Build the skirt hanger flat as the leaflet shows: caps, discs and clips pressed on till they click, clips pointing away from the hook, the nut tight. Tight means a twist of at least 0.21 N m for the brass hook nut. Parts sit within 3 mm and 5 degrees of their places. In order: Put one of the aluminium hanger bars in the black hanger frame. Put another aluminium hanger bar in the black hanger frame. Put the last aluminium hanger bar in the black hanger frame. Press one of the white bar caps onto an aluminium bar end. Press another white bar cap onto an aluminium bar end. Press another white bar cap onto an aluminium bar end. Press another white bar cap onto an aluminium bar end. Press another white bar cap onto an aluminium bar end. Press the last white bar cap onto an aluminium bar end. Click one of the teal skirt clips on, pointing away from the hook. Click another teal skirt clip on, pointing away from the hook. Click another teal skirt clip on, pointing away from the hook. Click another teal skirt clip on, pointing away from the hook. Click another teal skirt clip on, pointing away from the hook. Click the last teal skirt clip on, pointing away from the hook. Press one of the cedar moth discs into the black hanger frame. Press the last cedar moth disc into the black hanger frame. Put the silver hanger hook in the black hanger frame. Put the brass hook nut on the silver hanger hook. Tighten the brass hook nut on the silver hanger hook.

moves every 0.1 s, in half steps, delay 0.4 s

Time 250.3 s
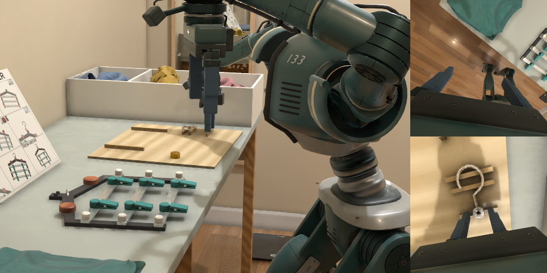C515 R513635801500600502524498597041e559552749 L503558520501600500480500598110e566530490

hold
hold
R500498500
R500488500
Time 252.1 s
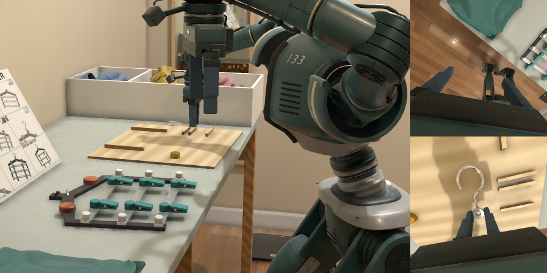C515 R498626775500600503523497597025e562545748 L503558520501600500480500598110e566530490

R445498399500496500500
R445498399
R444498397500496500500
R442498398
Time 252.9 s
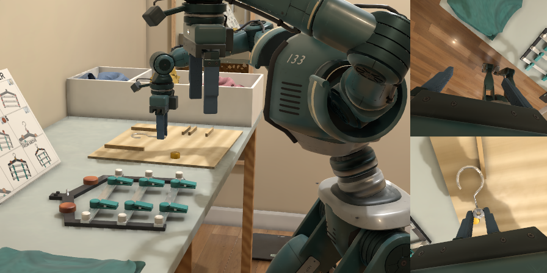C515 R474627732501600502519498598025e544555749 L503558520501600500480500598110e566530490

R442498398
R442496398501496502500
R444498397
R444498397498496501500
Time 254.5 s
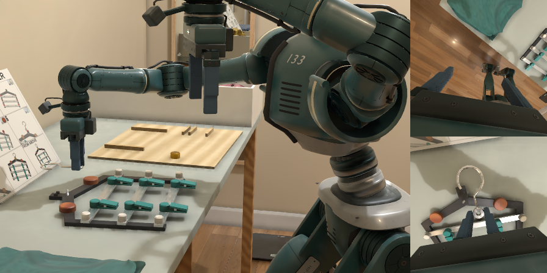C515 R427627649502600500511500599025e482578696 L503558520501600500480500598110e566530490

hold
hold
hold
hold
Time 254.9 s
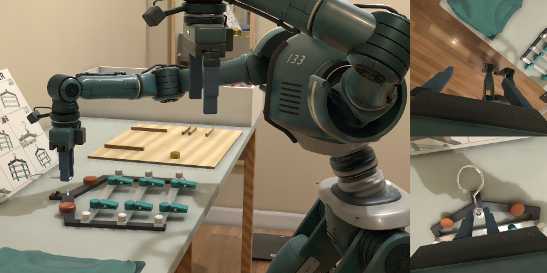C515 R423631642501600500511500599025e480579688 L503558520501600500480500598110e566530490

R502512499
R502524499500498500500
R502528499
R500524500
R500522500
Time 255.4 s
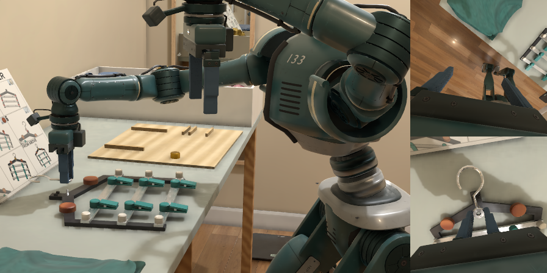C515 R423632642501600500511500599025e480580687 L503558520501600500480500598110e566530490

R500520500
R500516500
R500514500
hold
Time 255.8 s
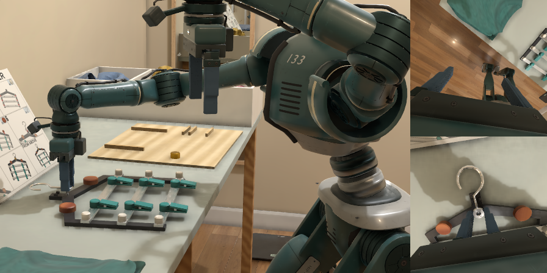C515 R423638642501600500510500599025e481582687 L503558520501600500480500598110e566530490

hold
hold
hold
hold
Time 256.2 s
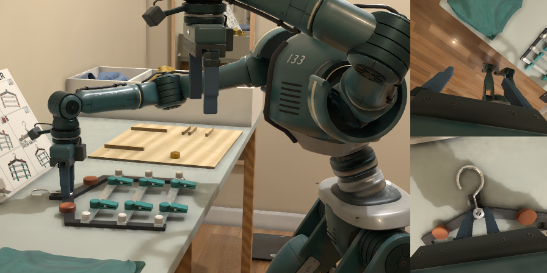C515 R423641642501600500510500599025e481584687 L503558520501600500480500598110e566530490

R500502500500500500511
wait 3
R500494500
R500484500
R501466502
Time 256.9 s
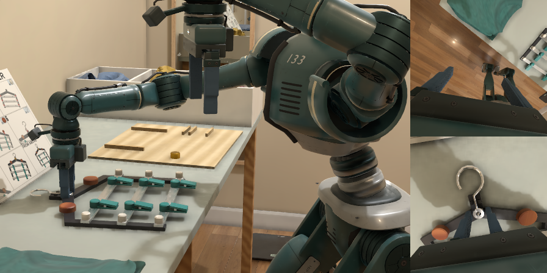C515 R423641642501600500510500599035e481584687 L503558520501600500480500598110e566530490

R501450504
R509448514500496500507
R519460527500492500500
R532480546500486500500e514492561
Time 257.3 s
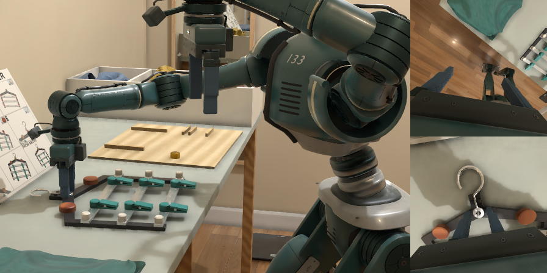C515 R423640642501600500510500599036e481583687 L503558520501600500480500598110e566530490

R546494564500478500500
R556500579502472499500
R564502591502466499500
R568502596500464500500
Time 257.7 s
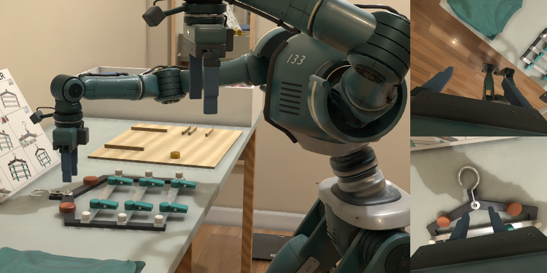C515 R425630644501600500508500600043e481580691 L503558519501600500480500598110e566530490

R569504598499462498500
R569504598501460497500
R568502596501460497500
R568502596499462498500
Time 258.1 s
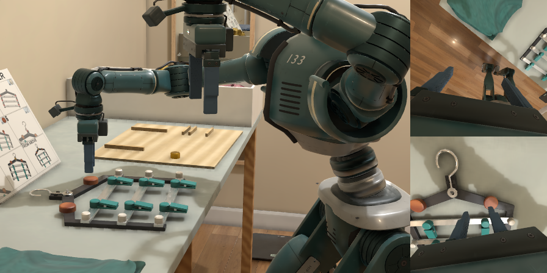C515 R436629660500600501489499599043e489580710 L503558520501600500480500598110e566530490

R569504598499462498500
R569504598502462499500
R568502596502460499500
R570502595499460498500
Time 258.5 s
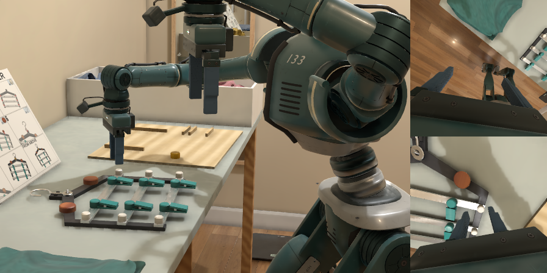C515 R449629677500600501465499594043e504577729 L503558520501600500480500598110e566530490

R568502596499462498500
R565502593500464500500
R560502586500464500500
R553502572499468498500e571458507
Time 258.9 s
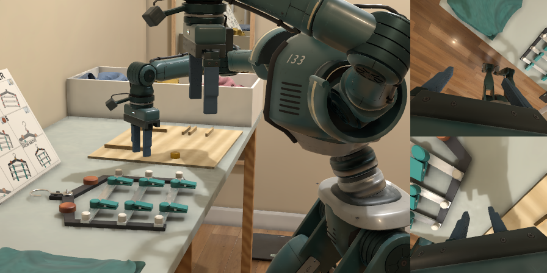C515 R465629700500600501438499578043e524568743 L503558520501600500480500598110e566530490

R540502555499476498500
R527504537500482500500
R517508521502488499500
R505508509
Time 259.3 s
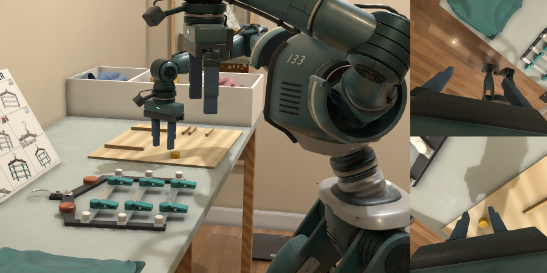C515 R479629719500600501419499559043e544555749 L503558520501600500480500598110e566530490

hold
hold
hold
hold
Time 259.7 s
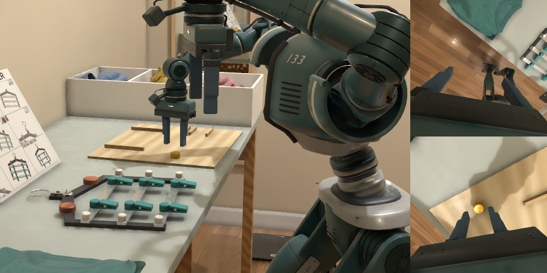C515 R485630727500600501412500547043e552551749 L503558520501600500480500598110e566530490

hold
R500518500 L500500500500500500460
R502534499
R503540501 L498504505500500500504
R500532500500500500475 L497508510500500500460
R500520500 L494514517500500500460
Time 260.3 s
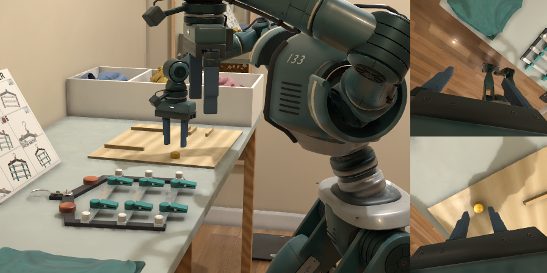C515 R485631728500600501411500546043e551551749 L503558520501600500480500598110e566530490

R500504500 L488520526500500500460
R500490500 L484530536500500500460
R500476500 L480536544500500500460
R497460499 L477544553500500500460
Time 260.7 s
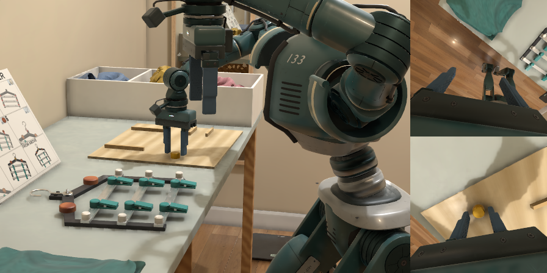C515 R486638728501600501411500546037e549552749 L503559520501600500480500598097e566530490

R493450494500498500490 L472552562500500500460e461486517
R483458479500492500500 L469560571500500500460e453484522
R473476463500488500500 L466564579501500502460e442484528
R459490443500480500500 L465568582503500501466e434488534
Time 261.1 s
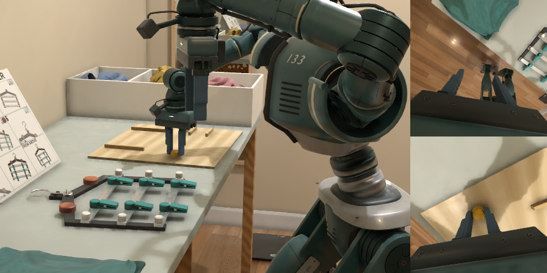C515 R486636728501600501411500546027e550552749 L500565527501600500480500598061e562529491

R449496427500476500500 L465568582
R438498414500470500500 L465568582
R433498408500464500500 L465568582
R432498404500462500500 L463568582
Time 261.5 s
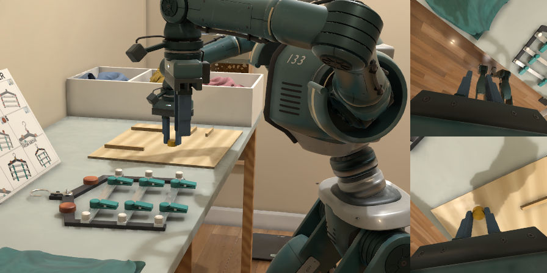C515 R482628724500600501409500542027e548553749 L494577542501600499480501598025e552526495

R432496404501462502500 L463566582e425506561
R432496404501462502500 L465566582e429508565
R432496404498460501500 L464566580
R432498404498460501500 L466562575
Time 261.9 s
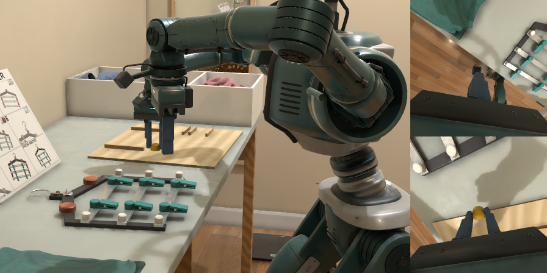C515 R470628707501600501402501522027e531564746 L486591559501600500480500598000e536525504

R431498402500462500500e413520422 L469556570
R431498402501462502500 L473548559
R431496402501462502500 L478542549
R432498404501462502500 L483532539
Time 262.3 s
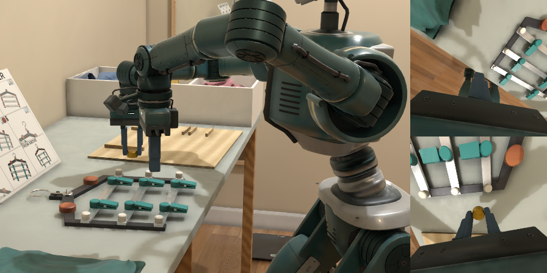C515 R456628687501600501400501494027e511575735 L479605575501600500480500598000e521528517

R432498406498462501500 L486526531
R436498411498464501500 L491516521
R444498419499468503500 L494514513
R454502436501474502500 L498528505
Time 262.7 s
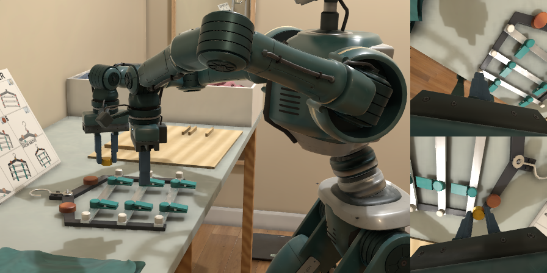C515 R443628669501600501405501470027e494578718 L474614587501600500480500598000e511533529

R466508455500480500500 L499546503e489520511
R479514474498486501500 L500550500e489520511
R489516487499492503500 L500538500
R497512497 L502522499
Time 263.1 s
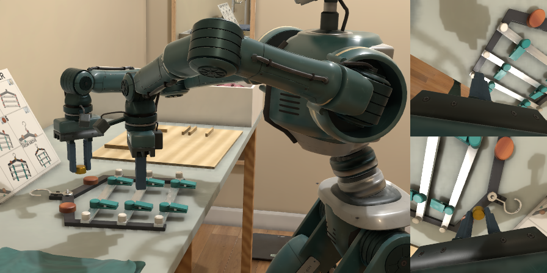C515 R428628648502600500417501444027e482578697 L472619593501600500480500598000e508536533

R500506500500498500500
R500500500
L500500500
hold
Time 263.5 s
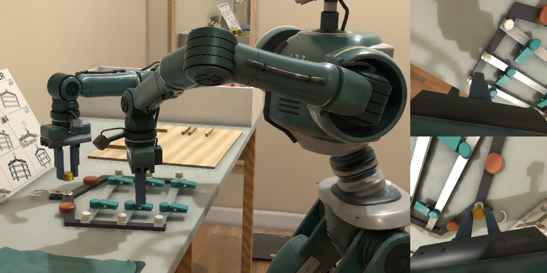C515 R423631642501600500424501435027e480577688 L472628593501600500480500598000e506540535

hold
R498512501500502500500 L501520502500498500500
R497524503 L501540502
R499528503 L501546502
R500522500 L498536501498500501500
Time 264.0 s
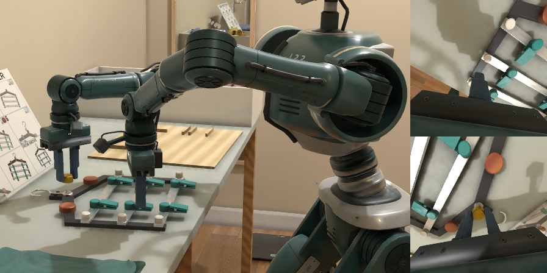C515 R423631641501600500425501434027e480578688 L471629593500600500480500598000e506541535

R502518499 L500528500
R500518500500508500500 L500520500500500500500
R500512500500544500500 L500514500
R500506500500586500500 L500510500
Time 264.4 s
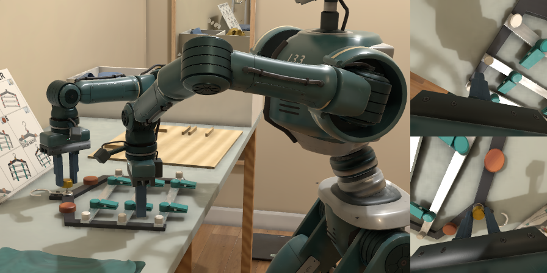C515 R423634642501600500424501435027e480579688 L472635593501600500479500598000e504545536

R500506500500608500500
R499506498500612500500e502506499 L500512500
R499506498500614500500
R497506499500614500500
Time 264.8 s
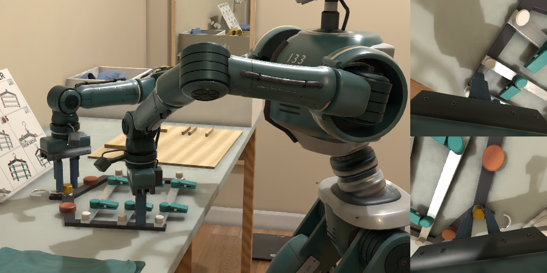C515 R423638642501600500417501444027e481581687 L472639593500600500479500598000e504547537

R497506499500614500500
R497506499500614500500
R497506499500614500500
R497506499500614500500e504508500
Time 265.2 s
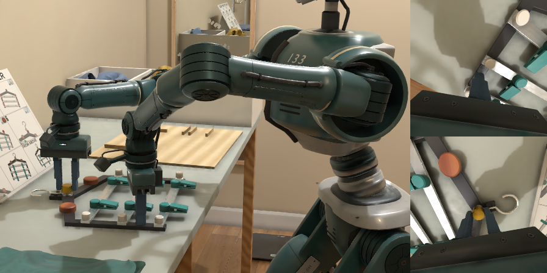C515 R423638642501600500400501509027e481582687 L472639593500600500479500598000e504547537

R496506500500614500500
R496504500500614500500
R496504500500614500500
R496504501500614500500
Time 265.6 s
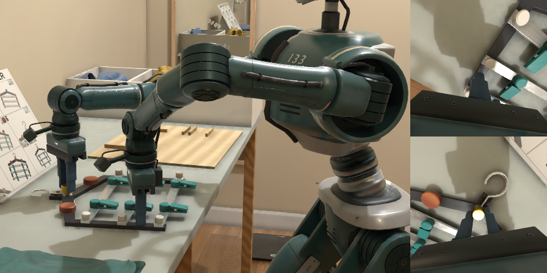C515 R423638642501600501445500584027e482585686 L472639593500600500479500598000e504547537

R496504501500614500500e504508499
R496504501500614500500
R496504501500614500500
R496504501500614500500
